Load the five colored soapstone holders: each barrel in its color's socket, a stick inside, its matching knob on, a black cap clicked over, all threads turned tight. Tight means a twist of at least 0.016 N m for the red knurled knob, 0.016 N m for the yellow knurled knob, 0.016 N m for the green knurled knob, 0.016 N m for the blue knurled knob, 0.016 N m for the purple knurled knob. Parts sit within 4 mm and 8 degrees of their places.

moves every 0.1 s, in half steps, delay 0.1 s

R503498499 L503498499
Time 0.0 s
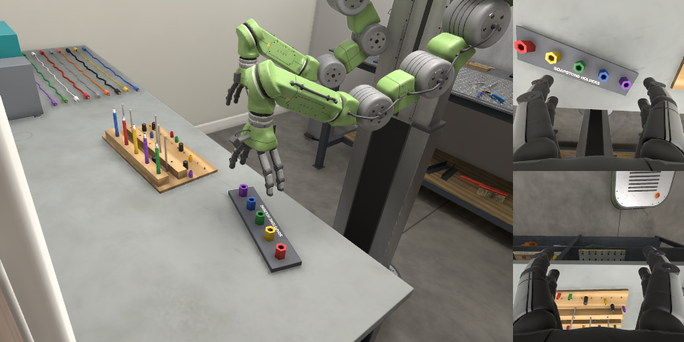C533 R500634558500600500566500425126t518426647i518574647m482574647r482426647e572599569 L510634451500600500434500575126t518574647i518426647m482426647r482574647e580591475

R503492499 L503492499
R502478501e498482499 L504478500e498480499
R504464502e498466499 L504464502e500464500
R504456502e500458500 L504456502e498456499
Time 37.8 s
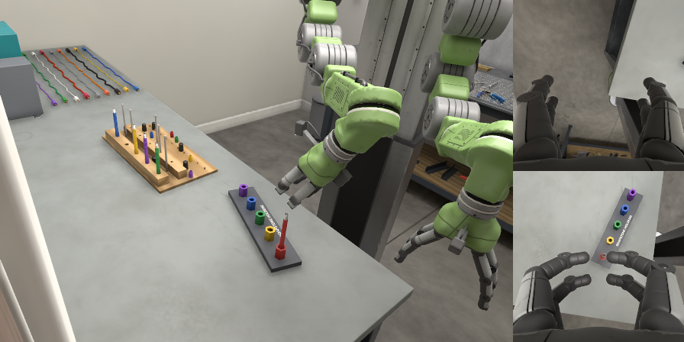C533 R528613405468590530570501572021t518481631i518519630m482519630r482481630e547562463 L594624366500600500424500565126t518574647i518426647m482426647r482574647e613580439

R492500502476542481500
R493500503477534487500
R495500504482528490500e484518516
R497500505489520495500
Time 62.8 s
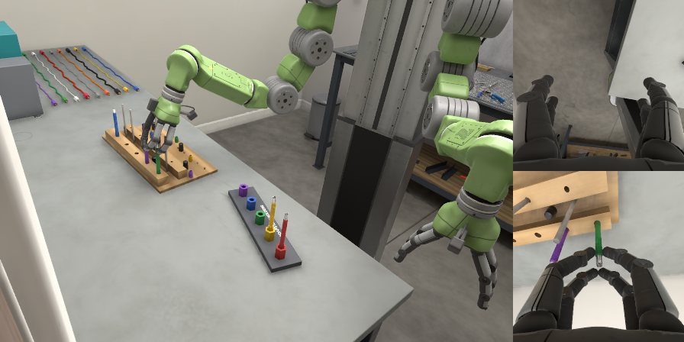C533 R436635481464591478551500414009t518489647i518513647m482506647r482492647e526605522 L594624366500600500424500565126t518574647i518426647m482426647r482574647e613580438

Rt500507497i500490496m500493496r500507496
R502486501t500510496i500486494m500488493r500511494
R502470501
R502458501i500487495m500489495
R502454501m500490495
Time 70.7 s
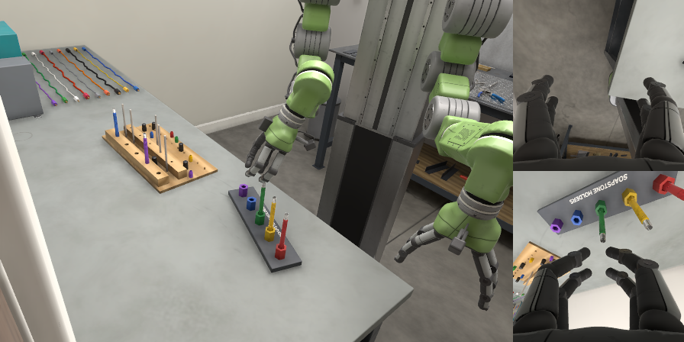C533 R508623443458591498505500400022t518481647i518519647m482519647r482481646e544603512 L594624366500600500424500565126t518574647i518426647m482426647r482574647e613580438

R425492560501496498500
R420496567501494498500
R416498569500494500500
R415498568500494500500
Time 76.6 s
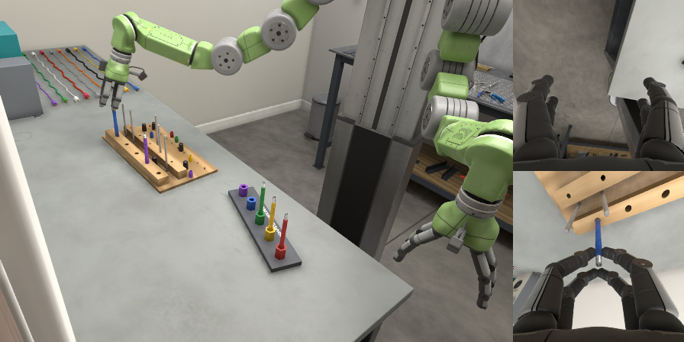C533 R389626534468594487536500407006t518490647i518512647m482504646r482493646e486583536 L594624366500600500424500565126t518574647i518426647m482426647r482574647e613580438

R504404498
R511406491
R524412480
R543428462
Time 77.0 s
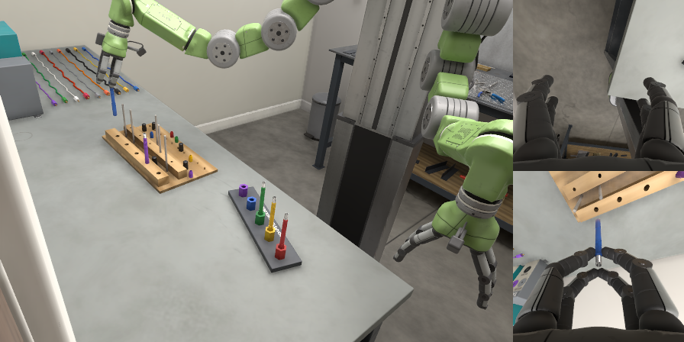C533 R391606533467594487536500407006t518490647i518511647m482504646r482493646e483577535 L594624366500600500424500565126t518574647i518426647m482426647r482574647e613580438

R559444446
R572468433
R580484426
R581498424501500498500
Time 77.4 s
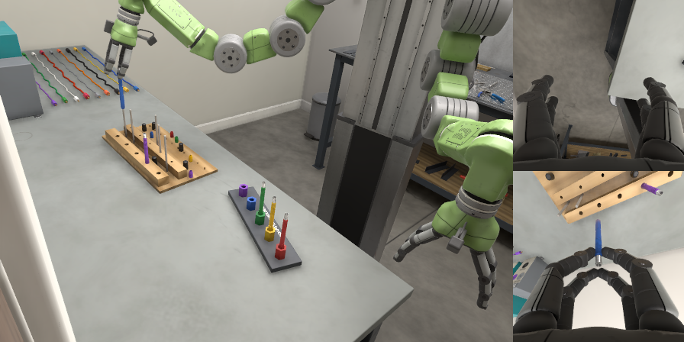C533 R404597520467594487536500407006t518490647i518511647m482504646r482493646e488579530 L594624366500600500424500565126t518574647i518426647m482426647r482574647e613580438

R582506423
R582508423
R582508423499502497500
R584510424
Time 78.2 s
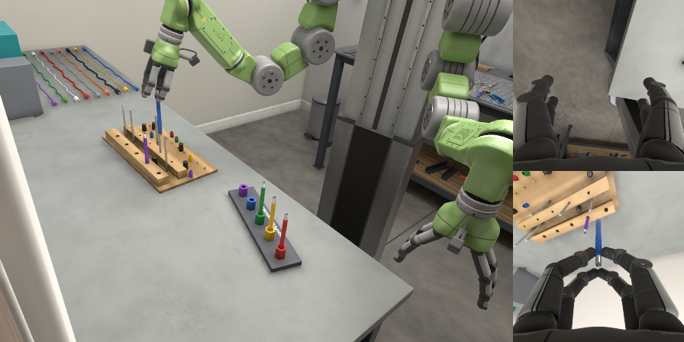C533 R439599487467594488535501406006t518490647i518511647m482504646r482493646e513590518 L594624366500600500424500565126t518574647i518426647m482426647r482574647e613580438

R591510434
R592510440
R594508443
R598508449498500499500
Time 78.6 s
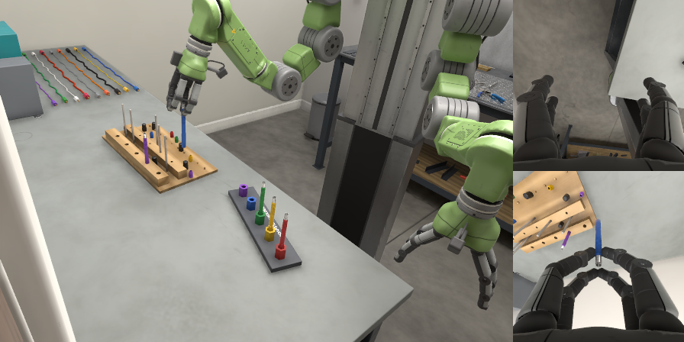C533 R456601475467594488535501406006t518490647i518511647m482504646r482493646e525592516 L594624366500600500424500565126t518574647i518426647m482426647r482574647e613580438

R600508452
R601510458
R602510461
R600518464
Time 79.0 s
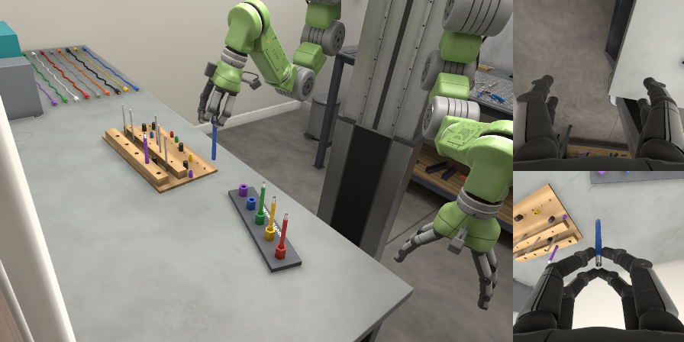C533 R481603463467594488535500406006t518490647i518511647m482504646r482493646e536593518 L594624366500600500424500565126t518574647i518426647m482426647r482574647e613580438

R595530468
R585548471501502498500
R570562475
R545566484
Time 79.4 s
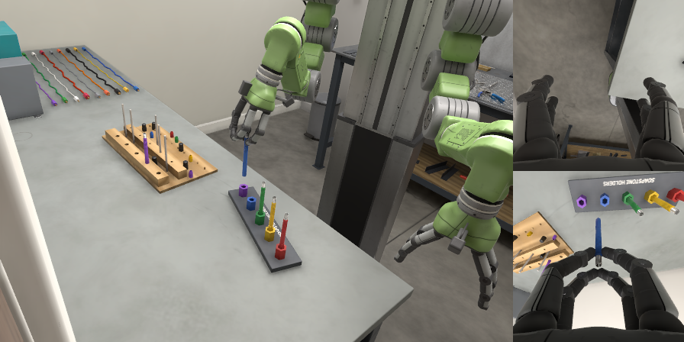C533 R501611455467594489534501406006t518490647i518511647m482504646r482493646e542596521 L594624366500600500424500565126t518574647i518426647m482426647r482574647e613580438

R523562494
R510546500
R503528502498498499500
R501514503
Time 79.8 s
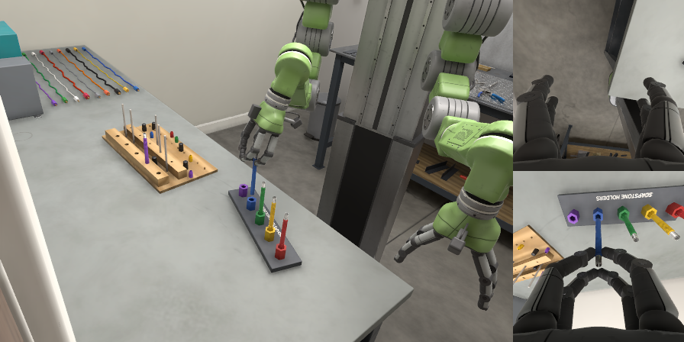C533 R505622453467594489534501406006t518490647i518511647m482504646r482493646e544604523 L594624366500600500424500565126t518574647i518426647m482426647r482574647e613580438

hold
hold
hold
hold
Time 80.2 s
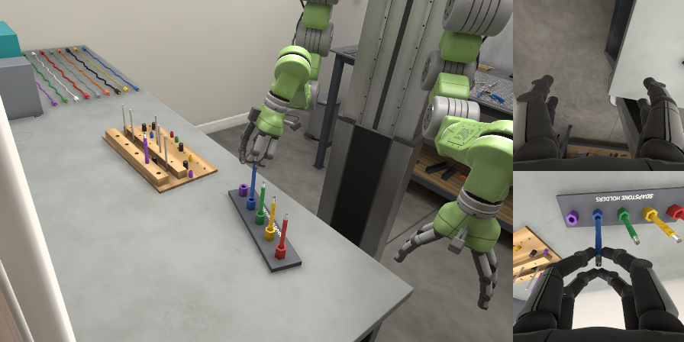C533 R505624453468594488534500406006t518490647i518511647m482504646r482493646e544605524 L594624366500600500424500565126t518574647i518426647m482426647r482574647e613580438

hold
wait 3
R498500506
hold
hold
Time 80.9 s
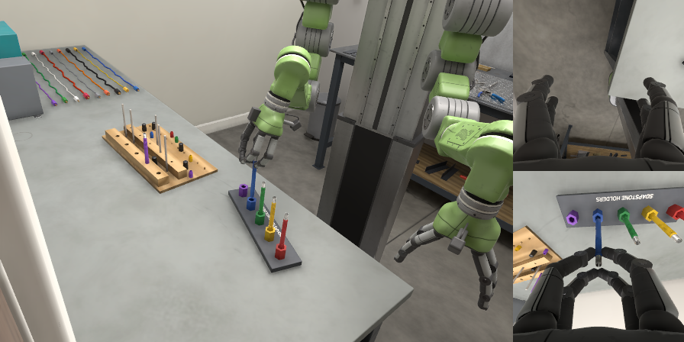C533 R505624454468594488534500406006t518490647i518511647m482504646r482493646e544605524 L594624366500600500424500565126t518574647i518426647m482426647r482574647e613580438

hold
R499500502500502500500
R501502503
R499504504500502500500
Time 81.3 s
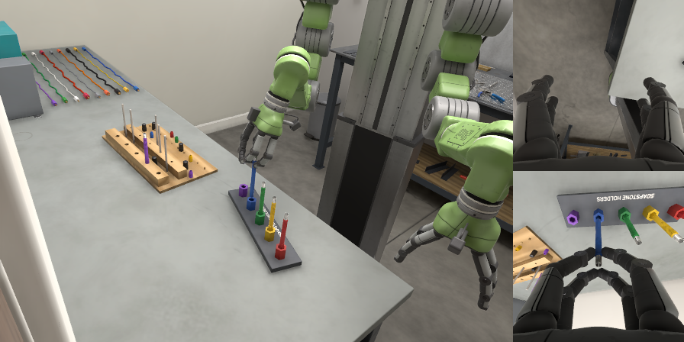C533 R505624454468594488534500406006t518490647i518511647m482504646r482493646e544605524 L594624366500600500424500565126t518574647i518426647m482426647r482574647e613580438

R499506504500504500500
R501506503
R501506503500504500500
R501508503
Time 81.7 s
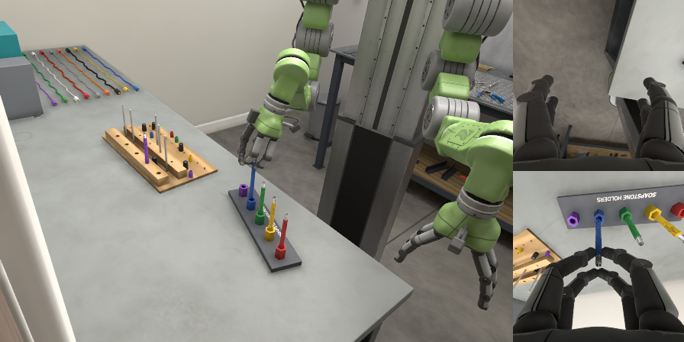C533 R505626454467594490532500405006t518490647i518511647m482504646r482493646e544605525 L594624366500600500424500565126t518574647i518426647m482426647r482574647e613580438

R501510503
R501508503
R501508503
R501510503
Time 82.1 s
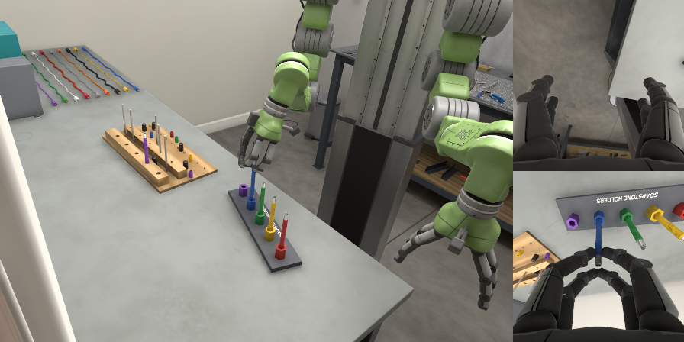C533 R505628454467594490531501405006t518490647i518511647m482504646r482493646e545606525 L594624366500600500424500565126t518574647i518426647m482426647r482574647e613580438

R501510503
R501510503
R502510501
R502508501
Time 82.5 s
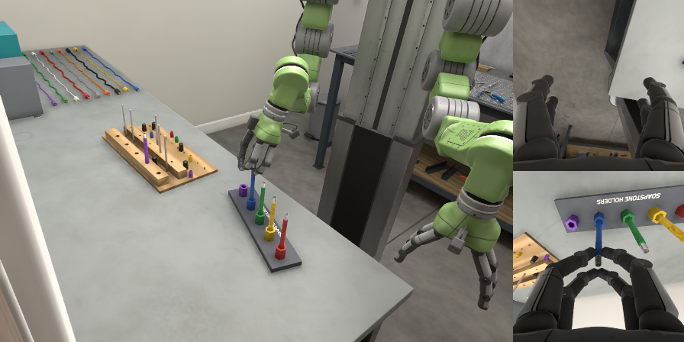C533 R505630454467594490530501405006t518490647i518511646m482504646r482493646e545606526 L594624366500600500424500565126t518574647i518426647m482426647r482574647e613580438

R501510503
R501510503
R499508502
R501508503t500509496i500488496
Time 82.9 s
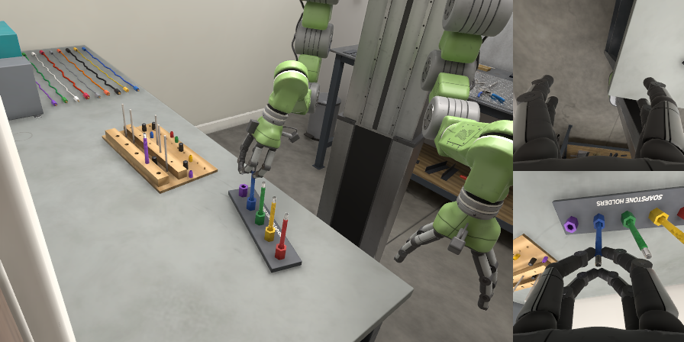C533 R505632454467594490531501405006t518490647i518511646m482504646r482493646e545607527 L594624366500600500424500565126t518574647i518426647m482426647r482574647e613580438

R501508503
R501506503
hold
hold
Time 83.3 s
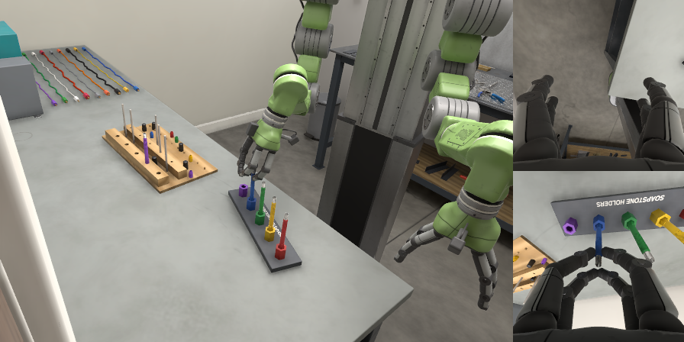C533 R505634454467594490530500405006t518490647i518512647m482504646r482493646e545607528 L594624366500600500424500565126t518574647i518426647m482426647r482574647e613580438

Rt500507497i500490496m500491496r500508496
Rt500503499i500496499m500497499r500503499
Rt500499500i500501500m500501500r500499500
Rt500499500i500501500r500499500
R501498503t500498500i500502500m500502500r500498500
Rt500498500i500502500m500502500r500498500
Rt500495500i500505500m500506500r500494500
Rt500493500i500506500m500512500r500491500
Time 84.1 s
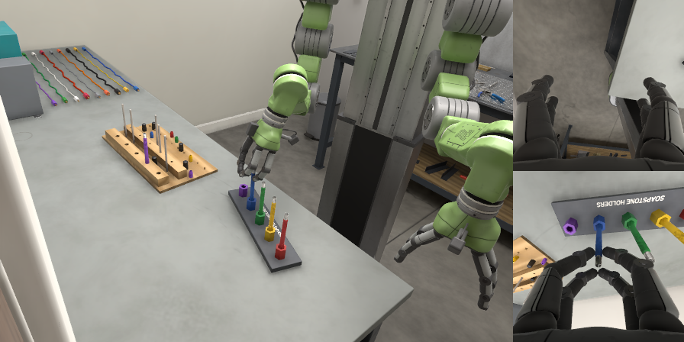C533 R505634454467594490531501405011t518487647i518514647m482506647r482490646e545607528 L594624366500600500424500565126t518574647i518426647m482426647r482574647e613580438

Rt500495500i500504499
Rm500508500
hold
hold
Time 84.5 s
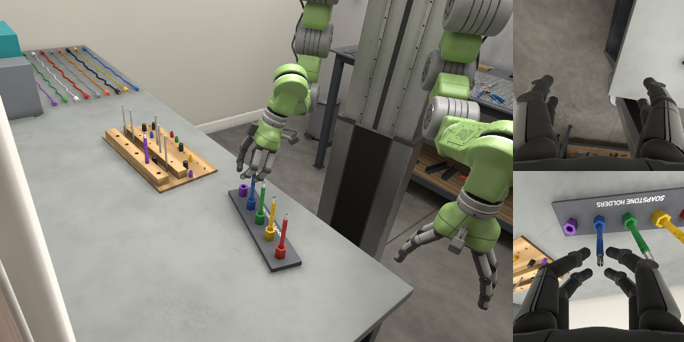C533 R505634454467594490531501405021t518481647i518519647m482516647r482483646e545607528 L594624366500600500424500565126t518574647i518426647m482426647r482574647e613580438

hold
R500486500
R500472500
R501462503
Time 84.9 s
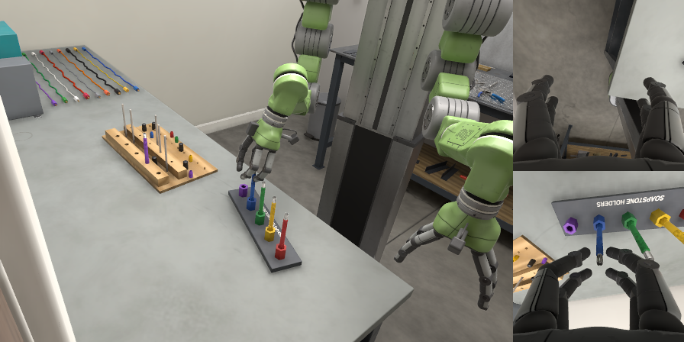C533 R505634454467594490531501405022t518481647i518519646m482519647r482481646e545607527 L594624366500600500424500565126t518574647i518426647m482426647r482574647e613580438

R497458505
R483464510499500497500
R465474520502500494500
R441482530503500488500
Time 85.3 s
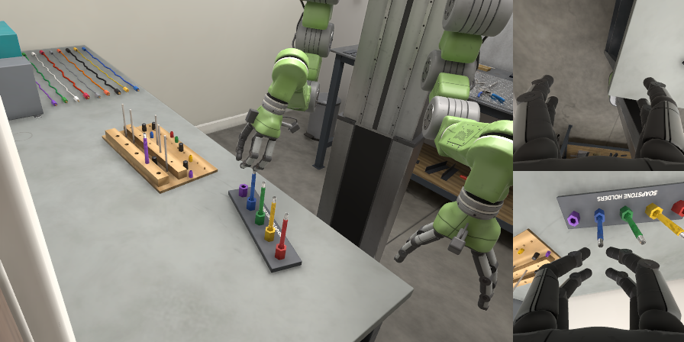C533 R503625455468594490531500405022t518481647i518519646m482519647r482481646e544605524 L594624366500600500424500565126t518574647i518426647m482426647r482574647e613580438

R421490541506498485500
R408496546506498485500
R404498548505498486500
R403498550504498491500
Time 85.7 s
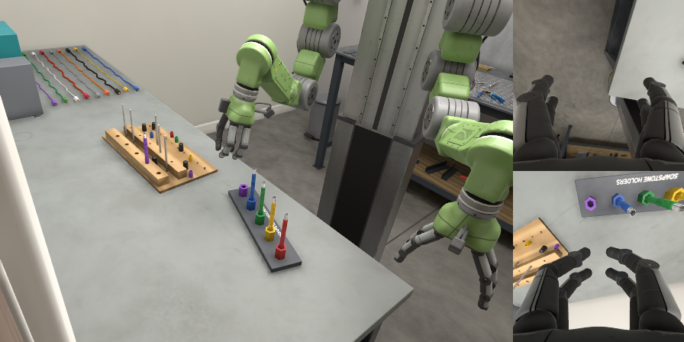C533 R488622463479597493532500405022t518481647i518519646m482519647r482481646e539601521 L594624366500600500424500565126t518574647i518426647m482426647r482574647e613580438

R406498549
R407496550501498503500
R407496550499498509500
R407496550497498512500
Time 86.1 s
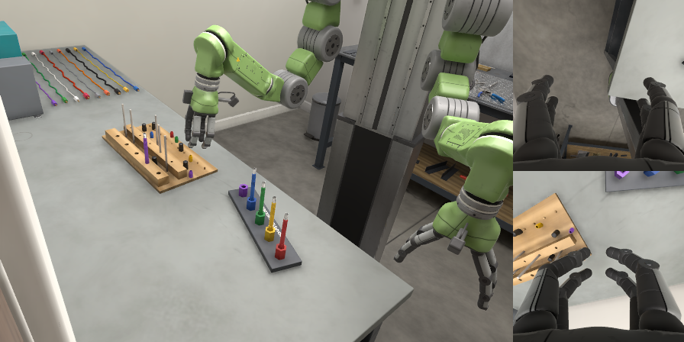C533 R469622472484598494533499406022t518481647i518519646m482519647r482481646e530599518 L594624366500600500424500565126t518574647i518426647m482426647r482574647e613580438

R407496550495498514500
R408496549495498518500
R411496548494498520500
R418498546494498520500
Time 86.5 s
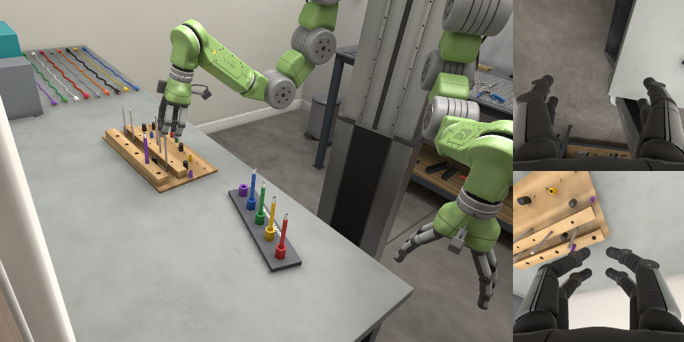C533 R448622483477597491535499406022t518481647i518519646m482519647r482481646e522600519 L594624366500600500424500565126t518574647i518426647m482426647r482574647e613580438

R426502541495498518500
R437506535496500517500
R451510525497500512500
R471514514497500508500
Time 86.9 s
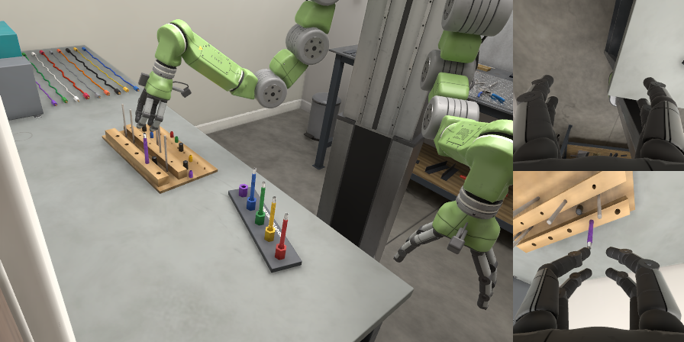C533 R428622493464592486536500407022t518481647i518519646m482519647r482481646e517601522 L594624366500600500424500565126t518574647i518426647m482426647r482574647e613580438

R489514505
R500508500
hold
Re513480502
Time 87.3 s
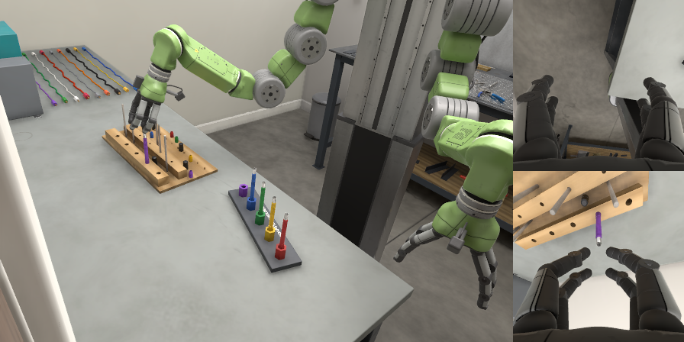C533 R424625495461591485536500407022t518481647i518519646m482519647r482481646e516601522 L594624366500600500424500565126t518574647i518426647m482426647r482574647e613580438

Re513478502
R502500501
hold
hold
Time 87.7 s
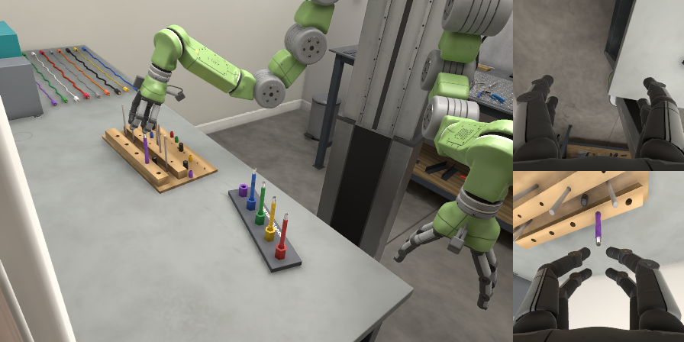C533 R424625495461591485536500407022t518481647i518519646m482519647r482481646e516601522 L594624366500600500424500565126t518574647i518426647m482426647r482574647e613580438

hold
hold
hold
R503498499
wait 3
R502510501
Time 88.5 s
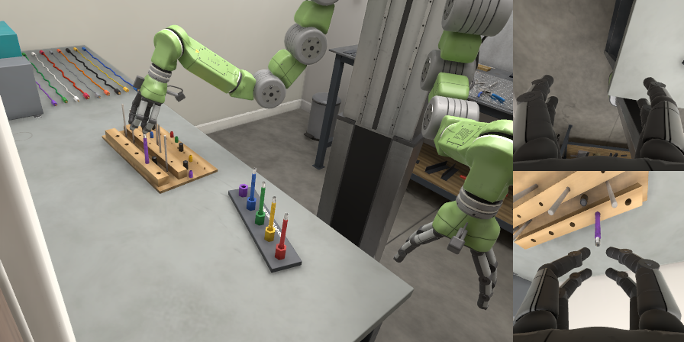C533 R424625495461591485536500407022t518481647i518519646m482519647r482481646e516601522 L594624366500600500424500565126t518574647i518426647m482426647r482574647e613580438

R502522501
R502532501
R502534501t500503500i500498500m500497500r500502500
R502530501t500506500i500496500m500495500r500505500
